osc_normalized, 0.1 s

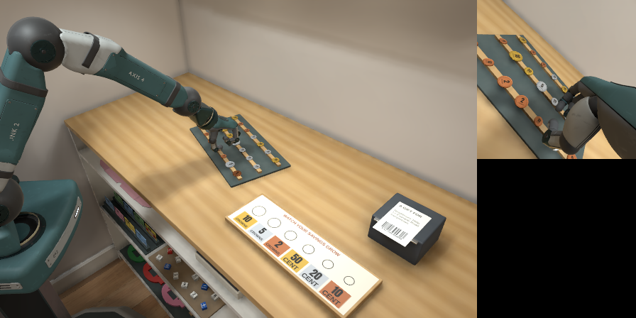R 530 355 50, 0 0 -100, 81 58 0, 9, tips 17 30 106, 18 64 108, 6 43 73. Camera 605 -563 694, -3 80 -60, 100 0 -6

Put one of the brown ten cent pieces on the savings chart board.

[0.000, 0.004, -0.002, 0.000, 0.000, 0.000, 0.80, 0.000, 0.000, 0.000, 0.000, 0.000, 0.000, 0.000, 0.000, 0.000]
